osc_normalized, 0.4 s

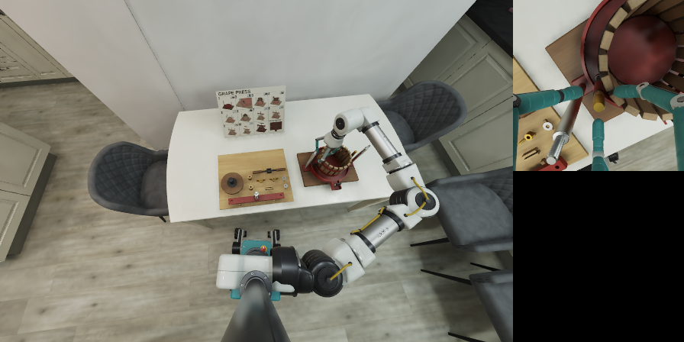R 581 -335 943, 0 2 -100, -79 -61 -1, 44, tips 0 -29 199, 25 14 199, -25 14 199. Base. Camera 127 -7 1772, 39 2 -92, 4 -100 -1

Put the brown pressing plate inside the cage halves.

[-0.013, 0.047, 0.339, 0.002, 0.001, -0.028, 0.49, 0.000, 0.000, 0.000, 0.000, 0.000, 0.000, 0.000, 0.000, 0.000, 0.000, 0.000, 0.000]
